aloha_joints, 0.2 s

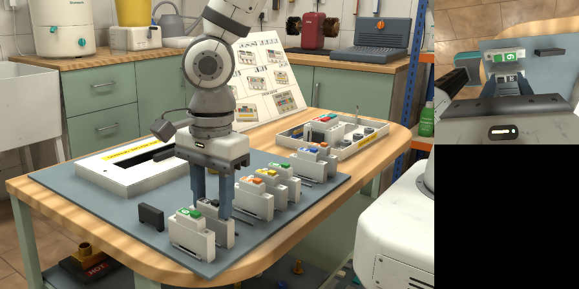R joints -39 24 129 -1 27 -50, 372 247 69, 0 -1 -100, 100 0 0, 44. Torso joints 506. Base. Camera -10 674 373, 62 -71 -34, -76 -65 -1
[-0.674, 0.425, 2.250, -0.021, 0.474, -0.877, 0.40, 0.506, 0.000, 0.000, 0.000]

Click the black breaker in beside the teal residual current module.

[-0.674, 0.424, 2.249, -0.021, 0.477, -0.877, 0.31, 0.506, 0.000, 0.000, 0.000]
